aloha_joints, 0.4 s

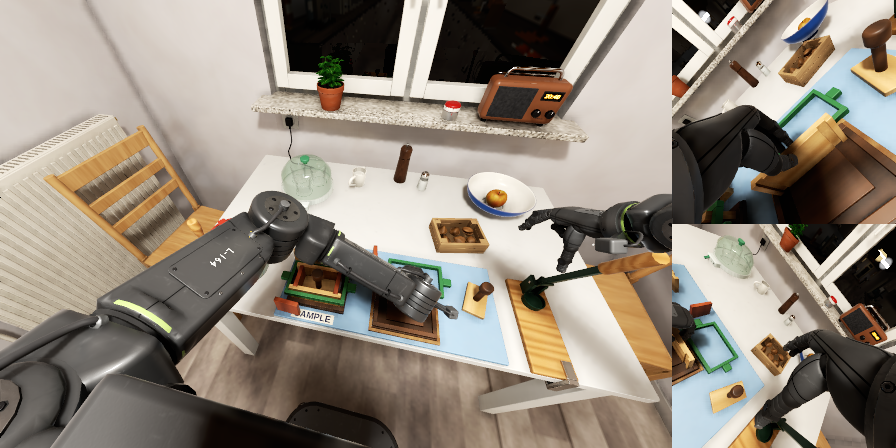R joints 112 80 -112 117 80 -52 21, 490 -313 314, 0 0 -100, 94 34 0, 81, tips 13 -11 103, 20 89 104, 5 90 105, -8 34 55, -18 33 50. L joints 74 -2 -116 88 30 -73 110, 465 -113 89, 6 -2 -100, -100 7 -6, 10, tips 13 -28 105, 17 -52 106, 2 -50 106, -8 -34 56, -18 -33 50. Torso joints 773. Base. Camera 130 15 691, 65 15 -75, 22 -98 0
[1.299, -0.028, -2.018, 1.543, 0.529, -1.268, 1.913, 0.13, 0.013, -0.028, 0.105, 0.017, -0.052, 0.106, 0.002, -0.050, 0.106, -0.008, -0.034, 0.056, -0.018, -0.033, 0.050, 1.948, 1.391, -1.956, 2.049, 1.396, -0.916, 0.374, 1.00, 0.013, -0.011, 0.103, 0.020, 0.089, 0.104, 0.005, 0.090, 0.105, -0.008, 0.034, 0.055, -0.018, 0.033, 0.050, 0.773, 0.000, 0.000, 0.000]

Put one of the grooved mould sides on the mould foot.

[1.352, 0.025, -1.984, 1.633, 0.561, -1.301, 1.894, 0.29, 0.013, -0.021, 0.105, 0.018, -0.059, 0.105, 0.003, -0.058, 0.105, -0.008, -0.034, 0.056, -0.018, -0.032, 0.051, 1.948, 1.391, -1.956, 2.050, 1.395, -0.917, 0.376, 1.00, 0.013, -0.010, 0.103, 0.020, 0.089, 0.104, 0.005, 0.090, 0.105, -0.008, 0.034, 0.056, -0.018, 0.033, 0.050, 0.773, 0.000, 0.000, 0.000]
